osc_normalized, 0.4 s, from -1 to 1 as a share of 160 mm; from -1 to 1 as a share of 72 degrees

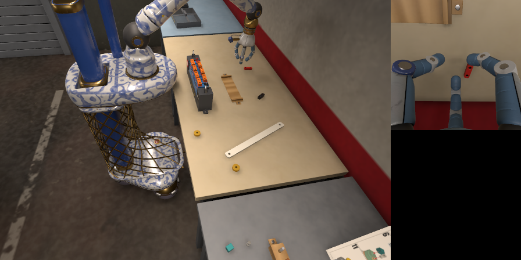R 598 75 947, -4 0 -100, 48 88 -1, 40, tips 0 -28 146, 24 14 146, -24 14 146. Base. Camera 115 -961 1607, 15 64 -75, 98 -19 3

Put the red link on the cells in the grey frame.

[0.354, 0.224, -0.152, 0.002, -0.018, 0.195, 0.44, 0.000, 0.000, 0.000, 0.000, 0.000, 0.000, 0.000, 0.000, 0.000, 0.000, 0.000, 0.000]
